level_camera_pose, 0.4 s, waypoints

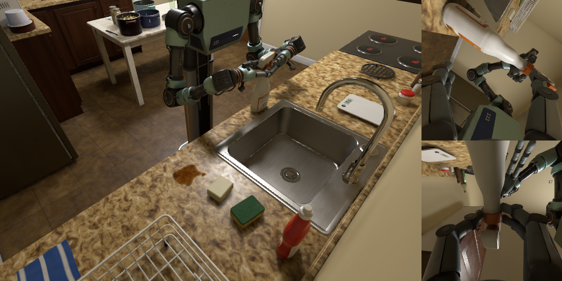R 229 482 955, 80 8 60, -60 0 80, 25, tips 0 -21 145, 12 20 146, -12 22 146. L 275 546 1047, -70 26 -67, 19 -84 -51, 126, tips 0 75 145, 12 -74 147, -12 -74 147. Camera 1608, -1 69 72, 100 1 0
R557620489580508560440500580025t500500500i500500500m500500500 L569637512430526433519416449126t500500500i500500500m500500500

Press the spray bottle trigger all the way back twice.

R557621488580508560440500580011t500525490i500481493m500477491 L568636512
